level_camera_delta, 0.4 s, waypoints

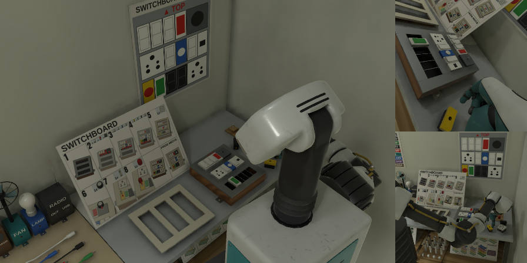R 279 984 1092, 0 100 0, -96 0 28, 36, tips 15 12 124, 15 81 126, 6 44 74, -10 40 66, -22 39 60. Base. Camera 1051, 0 63 78, 100 0 0

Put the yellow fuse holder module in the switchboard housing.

R500508500500500500499t500499500i500500500m500500500r500500500l500500500 B500500500
